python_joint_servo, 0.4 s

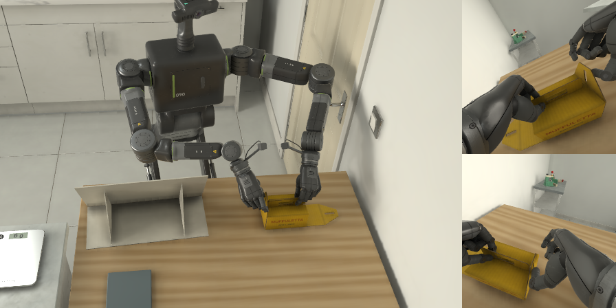R joints 76 4 -78 75 34 -64 95, 596 141 107, 15 48 -86, 98 -17 7, 30, tips 16 15 107, 16 78 107, 6 44 74, -9 40 66, -21 39 60. L joints 92 58 -103 90 78 -29 35, 595 264 83, 13 -28 -95, -97 15 -17, 0, tips 17 -42 122, 16 -54 124, 6 -45 63, -10 -43 56, -22 -41 51. Torso joints 314. Base. Camera 1678 -385 1466, -68 24 -69, 29 95 5
right.servo_j([1.334, 0.064, -1.359, 1.314, 0.591, -1.112, 1.664])
right.gripper.move(0.030)
right.move_thumb(0.016, 0.015, 0.107)
right.move_index(0.016, 0.078, 0.107)
right.move_middle(0.006, 0.044, 0.074)
right.move_ring(-0.009, 0.040, 0.066)
right.move_little(-0.021, 0.039, 0.060)
left.servo_j([1.610, 1.005, -1.798, 1.573, 1.368, -0.511, 0.613])
left.gripper.move(0.000)
left.move_thumb(0.017, -0.042, 0.122)
left.move_index(0.016, -0.054, 0.124)
left.move_middle(0.006, -0.045, 0.063)
left.move_ring(-0.010, -0.043, 0.056)
left.move_little(-0.022, -0.041, 0.051)
torso.move(0.314)
base.move(0.000, 0.000, 0.000)

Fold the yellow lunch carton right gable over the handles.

right.servo_j([1.337, 0.009, -1.357, 1.247, 0.584, -1.101, 1.656])
right.move_thumb(0.015, 0.015, 0.107)
right.move_index(0.016, 0.078, 0.108)
right.move_ring(-0.010, 0.040, 0.065)
left.servo_j([1.598, 1.012, -1.797, 1.588, 1.313, -0.485, 0.657])
left.move_thumb(0.017, -0.067, 0.109)
left.move_index(0.025, -0.016, 0.097)
left.move_little(-0.021, -0.041, 0.052)
